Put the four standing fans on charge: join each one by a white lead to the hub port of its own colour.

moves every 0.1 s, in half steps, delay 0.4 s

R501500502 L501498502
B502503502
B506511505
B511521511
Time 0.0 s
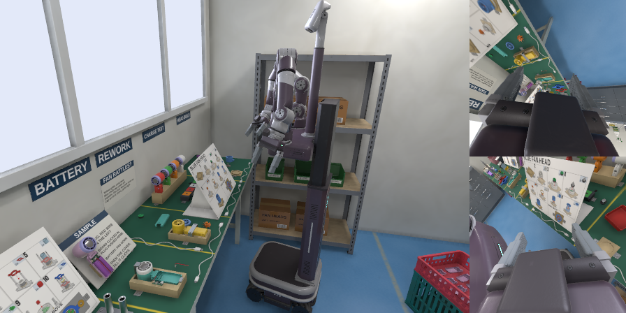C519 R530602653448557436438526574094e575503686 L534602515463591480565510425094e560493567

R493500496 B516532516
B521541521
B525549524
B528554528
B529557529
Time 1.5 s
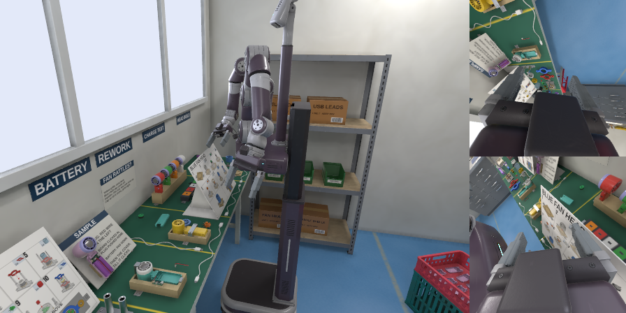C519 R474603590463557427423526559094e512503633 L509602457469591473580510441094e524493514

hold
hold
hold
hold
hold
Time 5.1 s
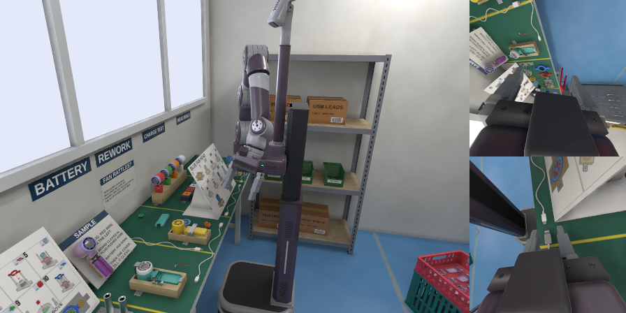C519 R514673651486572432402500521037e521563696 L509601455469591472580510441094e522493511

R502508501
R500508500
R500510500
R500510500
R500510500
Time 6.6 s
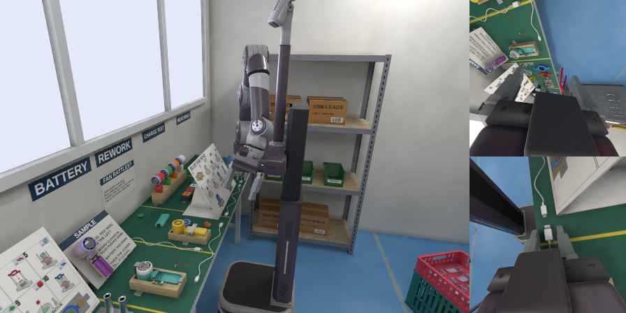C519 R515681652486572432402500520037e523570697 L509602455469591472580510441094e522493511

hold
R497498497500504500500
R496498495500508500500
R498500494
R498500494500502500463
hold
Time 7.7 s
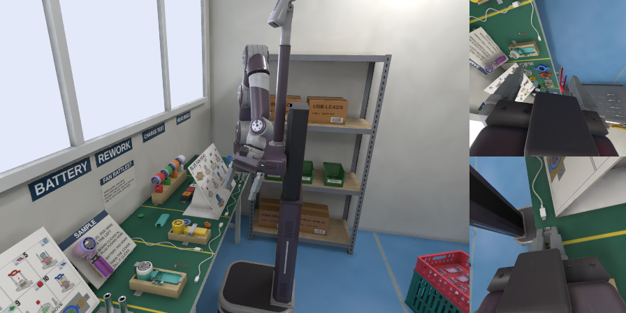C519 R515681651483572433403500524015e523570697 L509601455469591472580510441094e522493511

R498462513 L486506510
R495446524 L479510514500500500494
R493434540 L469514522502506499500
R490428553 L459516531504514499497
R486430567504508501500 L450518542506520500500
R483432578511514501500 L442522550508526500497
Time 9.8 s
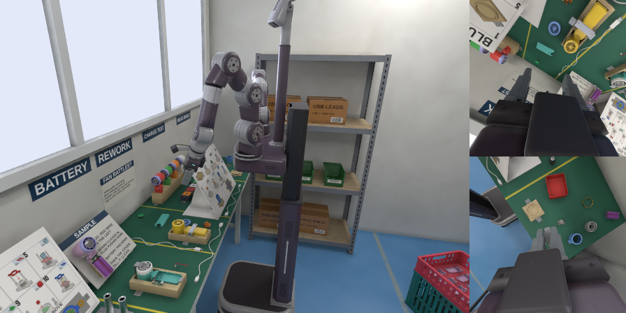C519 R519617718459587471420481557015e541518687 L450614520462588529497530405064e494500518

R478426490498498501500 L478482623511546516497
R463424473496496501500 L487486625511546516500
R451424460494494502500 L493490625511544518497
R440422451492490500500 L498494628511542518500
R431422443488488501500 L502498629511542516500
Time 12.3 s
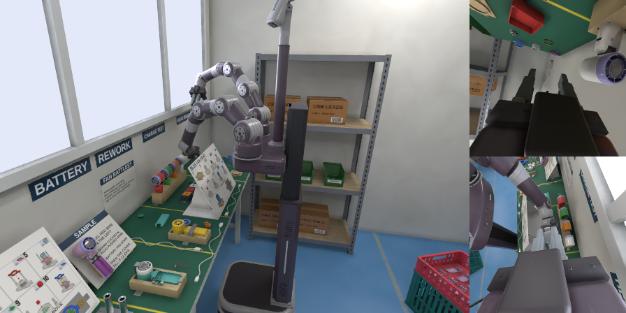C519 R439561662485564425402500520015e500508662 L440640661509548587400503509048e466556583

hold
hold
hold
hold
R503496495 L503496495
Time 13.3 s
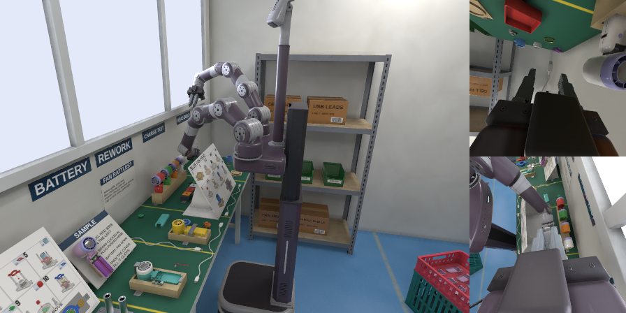C519 R438561661485565425402500520015e499508661 L440640663510546588401500511048e466559583

L500500508497496503497
L500504523493492506500
L502508541495488504497
L501512554500486500500
L500508550506490498500
L502500535508494498500
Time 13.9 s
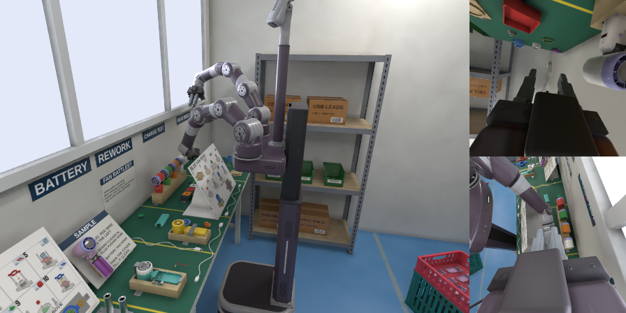C519 R438561661485565425402500520015e499508661 L439641665507548588400499508045e467559585

L501496516506496498500
hold
hold
hold
L503502503502508499493
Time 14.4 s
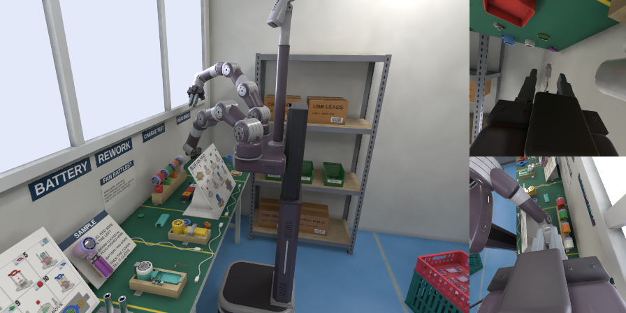C519 R438561661485565425402500520015e499508661 L439643676501545589400500501042e470566590

L505506509504514499460
L504506505504512501462
L502500499502504501500
hold
R503496497499500502500
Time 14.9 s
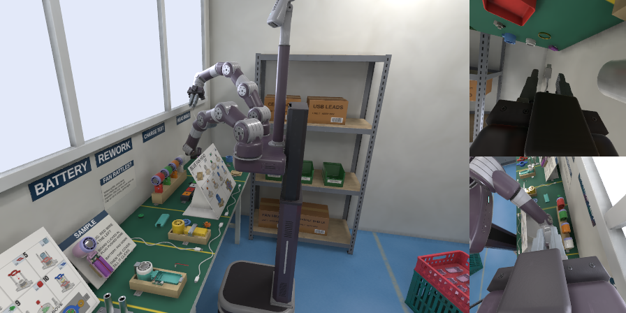C519 R438561661485565425402500520015e499508661 L440644678506544590400500507011e469569590

R501496496495506512500 L502498493
R496496493492514523500 L500498487498500501500
R492494486487524535500 L497498468492502507500
R488494481483534542500 L492500446483502513500
R484500475482544539500 L485504421475504520500
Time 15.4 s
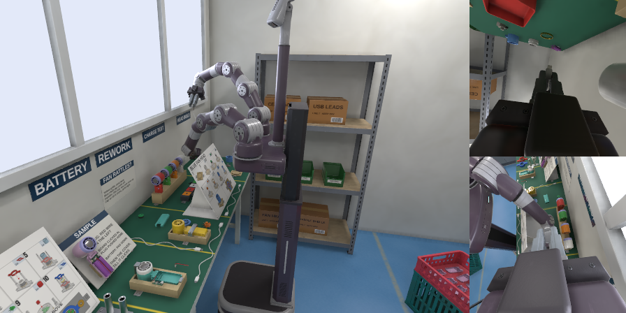C519 R438561661479562424403495523015e500508661 L439644677507543590400500508011e469570590

R480508475482552530500 L482508403469506522500
R472522477485560519500 L479510392465508523500
R469536478487562506500 L476512384463512523500
R469554478490562493500 L476514382464516525500
R467568480492560481500 L476516382462520526500
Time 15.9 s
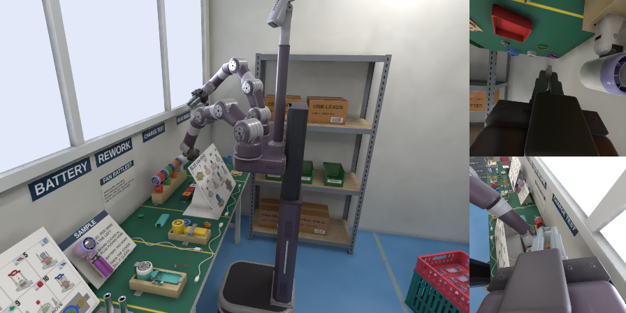C519 R433561656439539430420473554015e510501656 L437645662502559581401489511011e467558585

R470582482495558470500 L475516386463522523500
R475594480499556461500 L475514393465524523500
R480600475500550456500 L477514399467526522500
R485606471501542452500 L476512405467528522500
R492610467501536448500 L478512411469530522500
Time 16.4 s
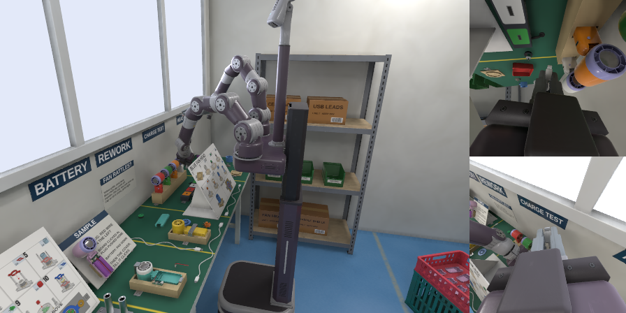C519 R424577652414541469460484590015e511500646 L430649632497581558409474532011e464545575

R499610461500534444500 L480510416471532521500
R507610454500530442500 L479508421471534521500
R513608450500526442500 L478506425473536522500
R520606446497522440500 L479506429475538522500
R529604442495518439500 L478504431476538524500
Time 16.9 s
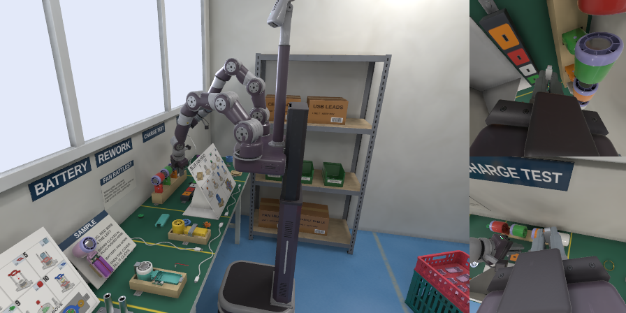C519 R420606644435576500493494600015e498506636 L425653607492593535427471562011e461540569

R537600435491516442500 L479504435476540524500
R543594433490514445500 L482504439478542525500
R549590432488512443500 L481506441479544527500
R551588431485512442500 L479510444477546528500
R546586437487510454500 L479518450475548530500
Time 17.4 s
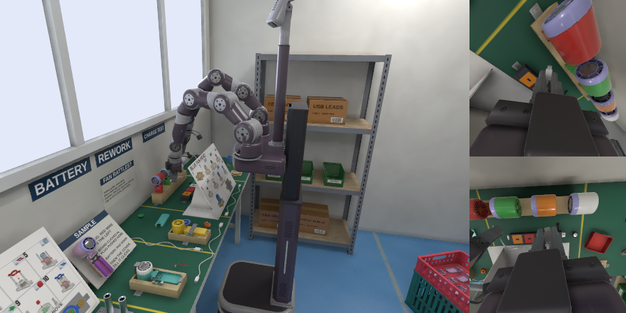C519 R426635629486599505511496599015e476522627 L418654589482597517459476588011e459537565

R541584446490508467500 L480526460478548531500
R529568464495504483500 L486528475481542527500
R516548483 L492524488485530521500
R507524496 L497514497491518513500
hold
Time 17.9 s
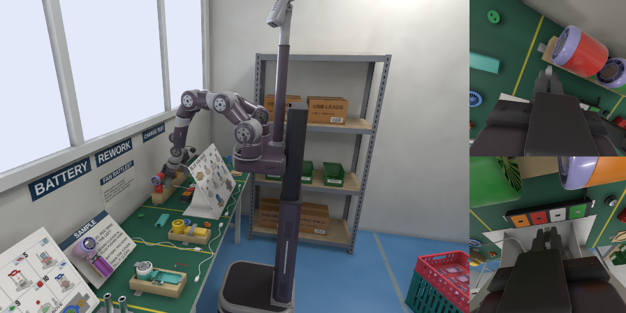C519 R438661611533594494519499598015e462550620 L412659575461592510509493599011e457540562

hold
L502498499
hold
hold
R501500502
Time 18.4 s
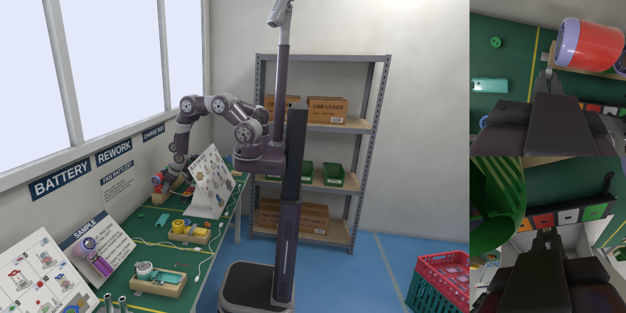C519 R440666609533594493520500598015e461556618 L411662574455589509520500598011e456544562

R501500504 L502498501
hold
hold
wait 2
R503502497
R502506493
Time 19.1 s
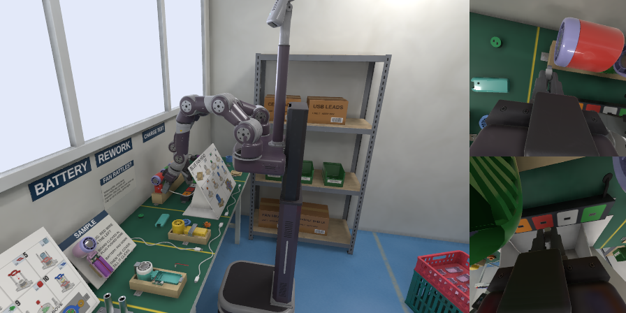C519 R439666610533594494520500598015e461556619 L411662574455589509520500598011e456544562

R502508493
R502508493
R502508493
R503506495
R503506497
R502506499
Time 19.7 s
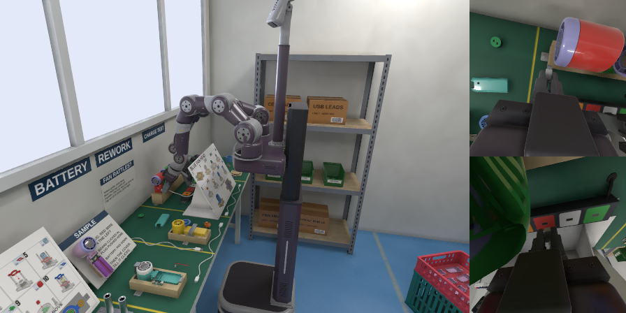C519 R439668608533594494520500598015e461558618 L411662574455589509520500598011e456544562

R502506501
R502506501
R502506499
R502506499
R500506500498500501500
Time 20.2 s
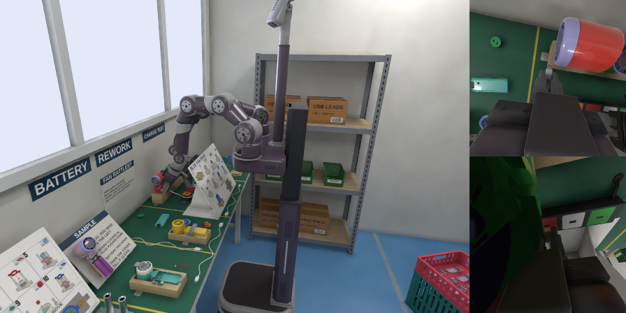C519 R440670608533594494520500598015e461560617 L411662574455589509520500598011e456544562

R502498499500500500500
hold
hold
hold
hold
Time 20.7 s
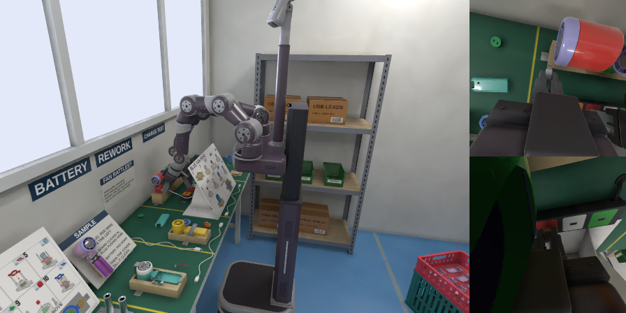C519 R440671608534594493520500598015e461561617 L411662574455589509520500598011e456544562

hold
R502498499498500501500
R502500501
R504500501
R506502500
R508500500
R510500499
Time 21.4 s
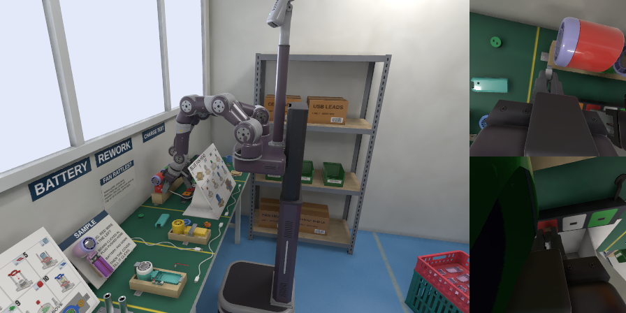C519 R440671608534594493520500598015e461561617 L411662574455589509520500598011e456544562

hold
hold
R504502499499500498508
R498502501500500500500
R494500502501500504500
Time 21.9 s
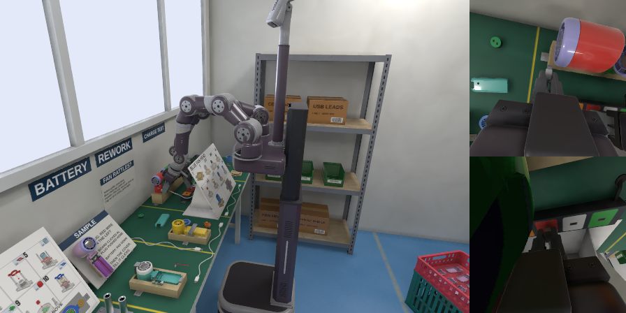C519 R440671608532594493520501598015e461560617 L411662574456589509520500598011e456544562

R488498503502500508500
R485498504503500512500
R484498503503500512508
R488498503503500510500
R492500502500500508500
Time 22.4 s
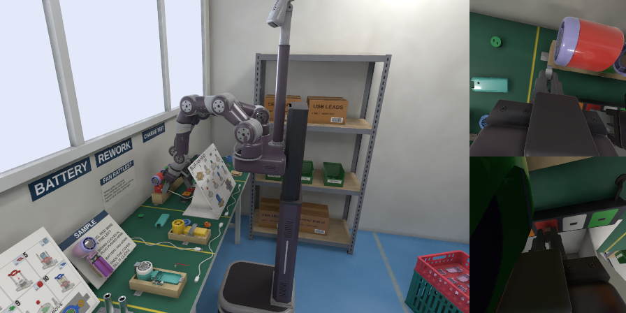C519 R440671608532594493520500598016e461560617 L411662574455589509520500598011e456544562

hold
R500500500
R502500499
hold
hold
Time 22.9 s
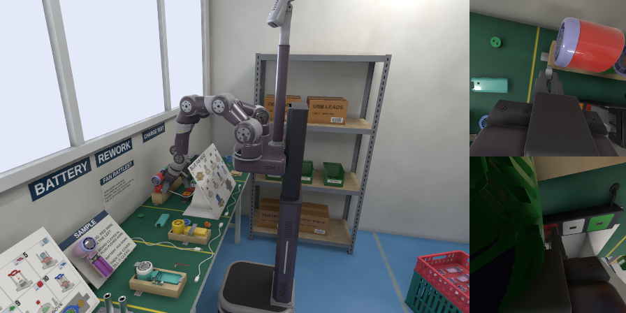C519 R437671608525597494520501598016e461558617 L411662574455589509520500598011e456544562

R502500499500500500490
hold
hold
hold
hold
hold
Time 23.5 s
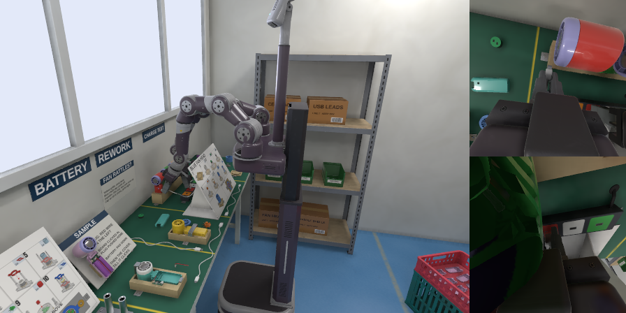C519 R437671608525597495520500598015e461558617 L411662574455589509520500598011e456544562

hold
R502504499
R502508499
R502510501
R502512501
R502514501
R502516501
R502516501
R502516501
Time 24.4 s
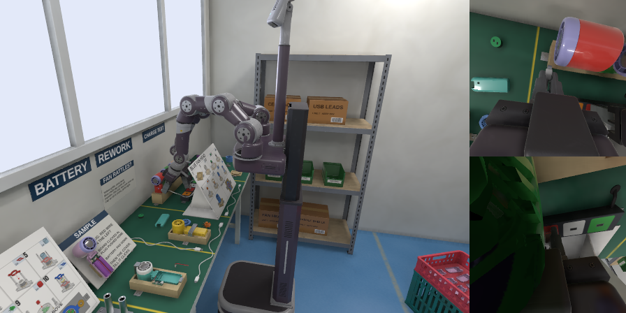C519 R437672608525597494520501598015e461559617 L411662574455589509520500598011e456544562

R502518501
R502522501
R502526501501500504500
R500500500500500500500
R502498501501500502500
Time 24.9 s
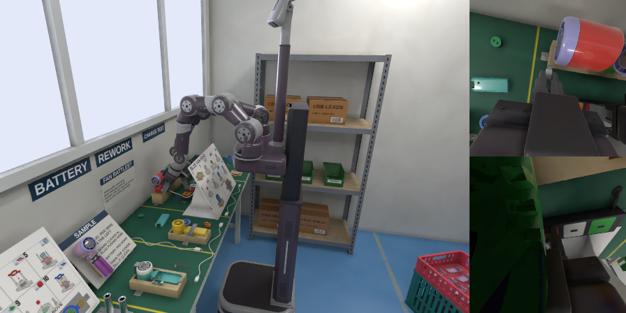C519 R436673608526596494520500598015e461561617 L411662574455589509520500598011e455544562

hold
hold
hold
hold
hold
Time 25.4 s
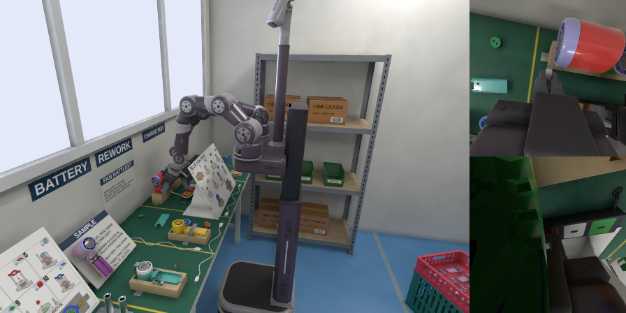C519 R436673608526596494520500598015e461560617 L411662574456589509520500598011e456544562

R504496501501500502500
R504494501
R502498501
hold
hold
hold
